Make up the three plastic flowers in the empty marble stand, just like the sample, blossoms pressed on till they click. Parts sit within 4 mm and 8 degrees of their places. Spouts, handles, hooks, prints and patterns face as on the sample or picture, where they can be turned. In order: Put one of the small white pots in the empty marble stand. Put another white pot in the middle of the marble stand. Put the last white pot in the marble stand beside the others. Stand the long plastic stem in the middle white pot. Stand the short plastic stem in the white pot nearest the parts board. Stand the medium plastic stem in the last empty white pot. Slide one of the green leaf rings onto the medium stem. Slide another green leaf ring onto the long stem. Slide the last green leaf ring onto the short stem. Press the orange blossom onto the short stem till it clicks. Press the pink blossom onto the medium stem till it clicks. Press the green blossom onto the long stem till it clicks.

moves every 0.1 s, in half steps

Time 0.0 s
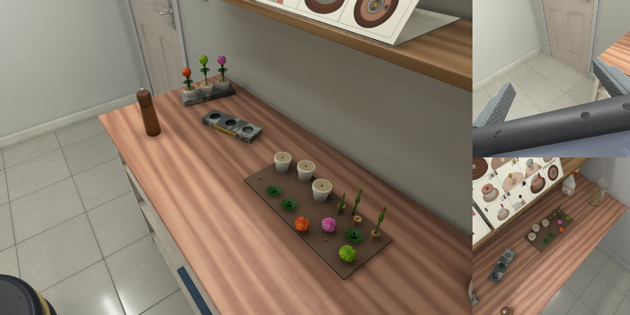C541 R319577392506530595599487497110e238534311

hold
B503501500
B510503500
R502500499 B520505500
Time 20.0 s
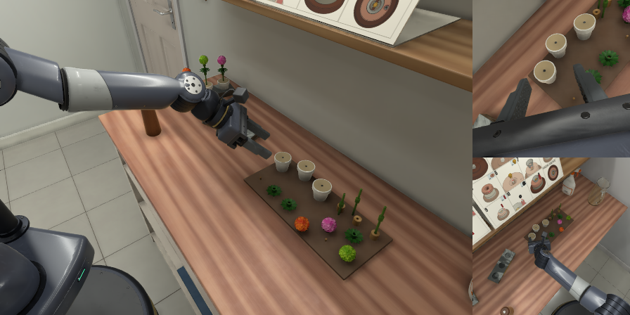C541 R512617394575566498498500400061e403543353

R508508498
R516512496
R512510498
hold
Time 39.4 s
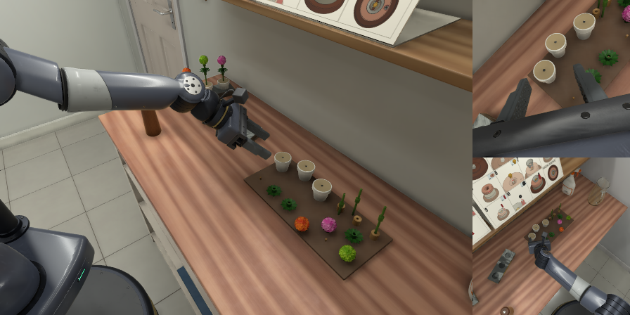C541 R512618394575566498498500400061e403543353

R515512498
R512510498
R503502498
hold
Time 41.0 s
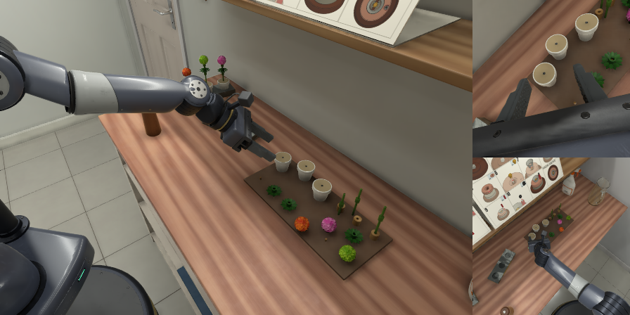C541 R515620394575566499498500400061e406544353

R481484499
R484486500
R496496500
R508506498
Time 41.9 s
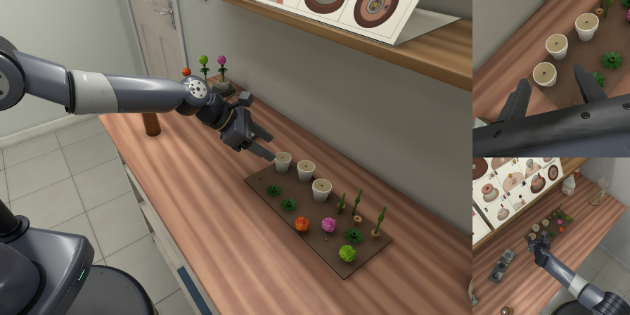C541 R515620394575566499498500400061e406544353

R488490500
R481482499500502500500
R486486499
hold
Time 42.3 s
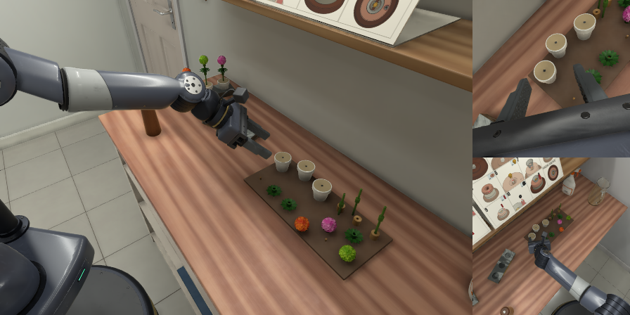C541 R513618394575566498498500400061e403543353

R508506498
R515512498
R512510498
R503502498
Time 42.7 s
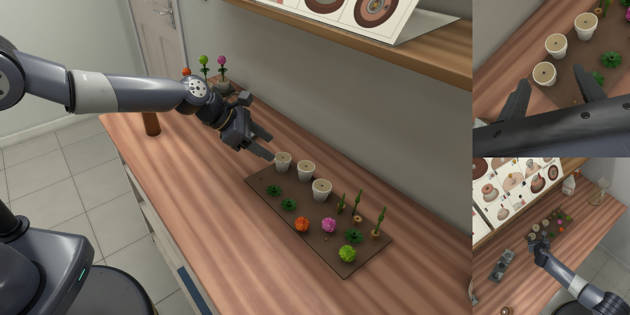C541 R515620394575566498498500400061e406544354

hold
hold
R488490500
R481484499
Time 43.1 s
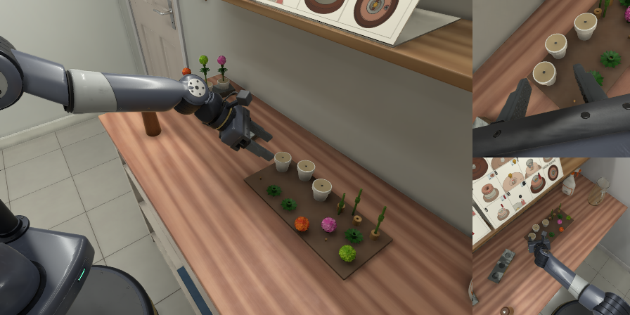C541 R514619394575566498498500400061e405544353

R484486500
R495496498
R508506498
R517512497
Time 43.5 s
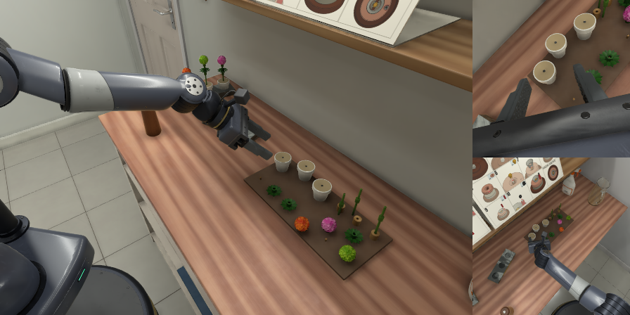C541 R513618394575566498498500400061e404543353

R512510498
hold
hold
hold
R488490500
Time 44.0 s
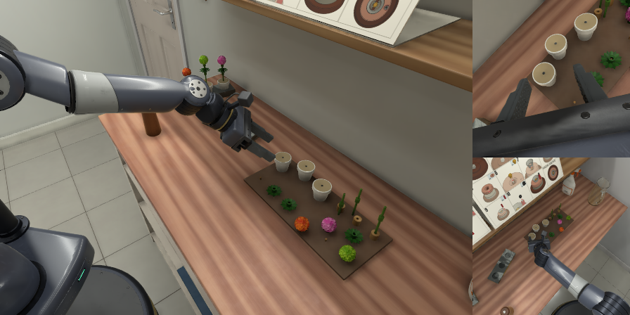C541 R515620394575566498498500400061e406544354

R481484499
R486486499
R496496500
R507506501
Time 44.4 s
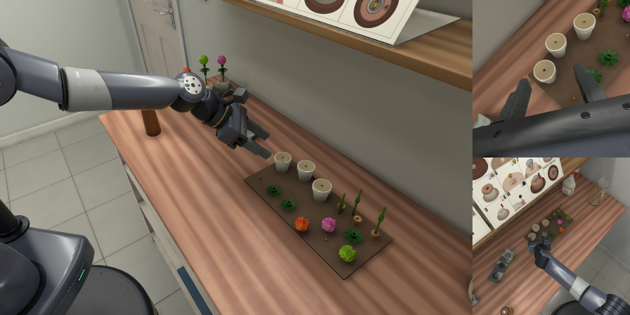C541 R513618394575566498498500400061e403543353

R515512498
R512510498
R503502498
hold
hold
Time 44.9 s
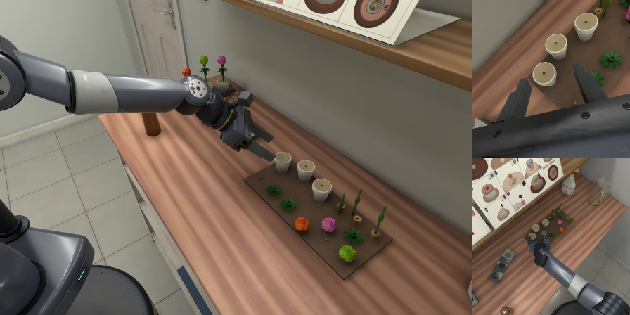C541 R515620394575566498498500400061e406544354

R490490499
R481482499
R484486500
R495496498
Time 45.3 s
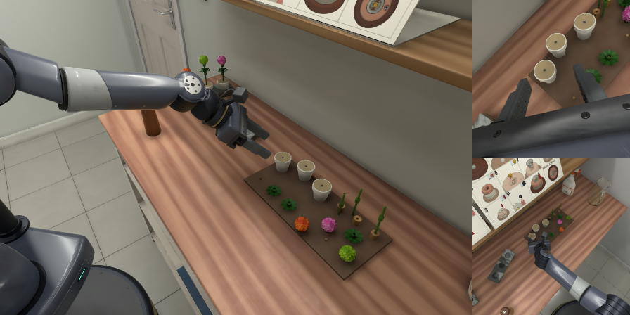C541 R512618394575566498498500400061e403543353

R508506498
R517512497
R512510498
hold
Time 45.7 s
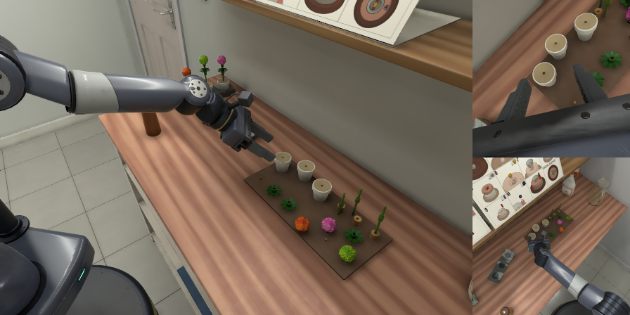C541 R515620394575566498498500400061e406544354

R499498498
hold
R497498499
R488490500
R481484499
R486486499500498500500
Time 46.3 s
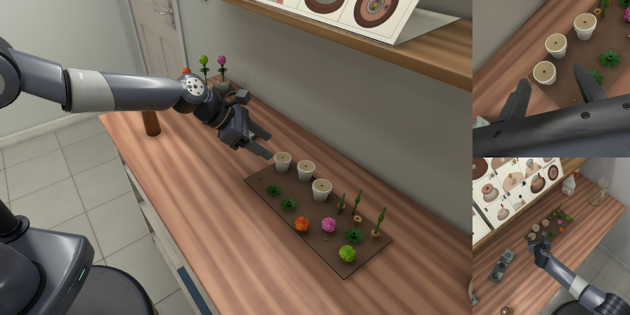C541 R513618394575566498498500400061e404543353

R496496500
R508506498
R517512497
R512510498
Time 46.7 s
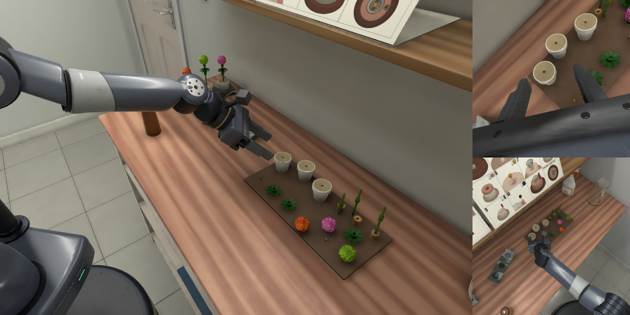C541 R514619394575566499498500400061e405544353

hold
hold
R488490500
R481484499
